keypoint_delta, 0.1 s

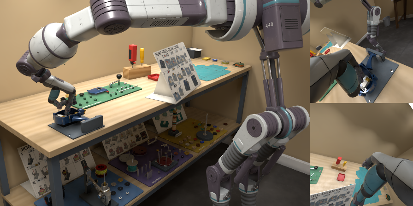R 165 17 1769, 0 100 0, -44 0 90, 119, tips 21 -14 152, 30 130 154, 6 130 155. L -375 517 1174, 0 100 0, -88 0 -47, 0, tips 29 -54 100, 25 -61 154, 8 -54 93. Base. Camera 584, 1 37 93, 100 -3 0

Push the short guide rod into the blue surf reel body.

R500500500t500500500 L501501501t500500499i498490502m500500500 B500500500
